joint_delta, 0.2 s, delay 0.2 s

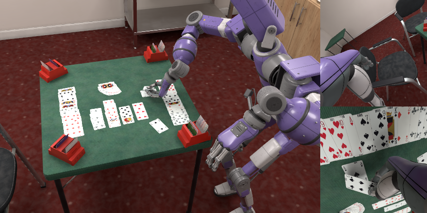R joints 87 70 -91 123 20 -66 -51, 480 -337 56, 72 -60 -34, 1 49 -87, 0, tips 15 41 124, 21 51 125, 4 53 125, -12 47 122. L joints 116 89 -55 120 80 -89 41, 439 389 362, 0 0 -100, -98 -21 0, 96, tips 15 12 123, 21 -106 124, 4 -106 125, -13 -107 122. Torso joints 367. Camera 835 935 1131, -23 -70 -67, -96 28 3

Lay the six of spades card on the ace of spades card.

R476511493481473532512501t501510496i499493497m500498499 L500500500500499500500500
